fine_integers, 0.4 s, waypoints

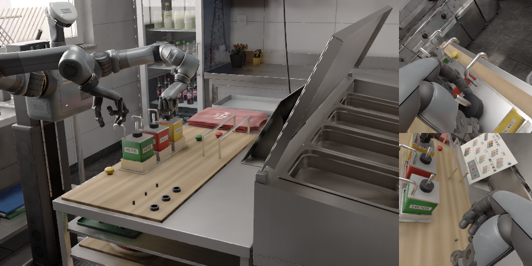R 526 -318 244, 0 0 -100, 59 81 1, 36, tips 17 21 124, 26 73 125, 6 73 125, -13 40 66. L 513 93 159, -2 1 -100, 29 96 1, 21, tips 16 -20 124, 26 -71 125, 6 -45 63, -14 -42 57. Base. Camera 1389 -1451 649, -41 86 -31, 90 43 -2
52605,-31845,24442,9652,29859,71,3605,1694,2060,12371,2590,7302,12487,560,7328,12451,-1312,4034,6633,51316,9309,15861,-4632,-30881,-167,2122,1600,-2032,12359,2570,-7102,12514,560,-4506,6291,-1351,-4235,5677,0,0,0

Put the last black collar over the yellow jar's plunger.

52621,-31825,24478,9652,29856,71,3646,1704,2115,12361,2617,7320,12491,560,7334,12447,-1343,3986,6612,51414,9621,15613,6244,-30615,-310,2799,1606,-1645,12357,2579,-7695,12512,560,-4456,6791,-1351,-4085,6127,1,-2,1
